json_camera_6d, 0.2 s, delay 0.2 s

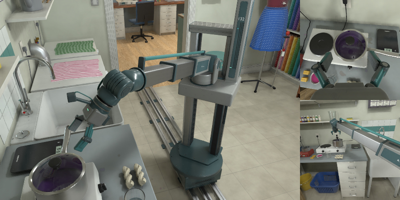R -241 126 750, -63 77 11, -42 -46 78, 96. Base. Camera 780, -2 -86 -51
{"arm": {"position": [-0.241, 0.126, 0.750], "rotation": [-0.653, -0.446, -0.612, -0.423, -0.457, 0.783], "gripper": 0.096}, "base": [0.000, 0.000, 0.000]}

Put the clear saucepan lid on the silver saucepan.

{"arm": {"position": [-0.200, 0.080, 0.747], "rotation": [-0.661, -0.432, -0.614, -0.428, -0.455, 0.781], "gripper": 0.096}, "base": [0.000, 0.000, 0.000]}
